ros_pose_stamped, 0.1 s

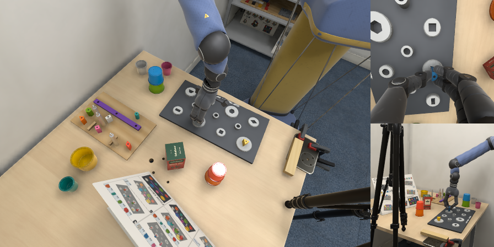R 463 -555 60, 6 -4 -100, 93 -36 7, 1, tips 0 -11 176, 15 12 178, -15 13 178. Base. Camera 930 -578 783, -49 -4 -87, -20 98 7
pose: {position: {x: 0.4632, y: -0.5545, z: 0.0604}, orientation: {x: 0.826, y: 0.563, z: 0.014, w: 0.035}}
gripper: {position: 0.0010}
thumb: {thumb_x: 0.0000, thumb_y: -0.0108, thumb_z: 0.1763}
index: {index_x: 0.0152, index_y: 0.0121, index_z: 0.1777}
middle: {middle_x: -0.0152, middle_y: 0.0133, middle_z: 0.1776}
base: {forward: 0.0000, left: 0.0000, turn_left: 0.000}

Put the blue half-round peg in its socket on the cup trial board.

pose: {position: {x: 0.4634, y: -0.5541, z: 0.0547}, orientation: {x: 0.826, y: 0.563, z: 0.014, w: 0.035}}
gripper: {position: 0.0000}
thumb: {thumb_x: 0.0000, thumb_y: -0.0021, thumb_z: 0.1725}
index: {index_x: 0.0152, index_y: 0.0053, index_z: 0.1754}
middle: {middle_x: -0.0152, middle_y: 0.0064, middle_z: 0.1753}
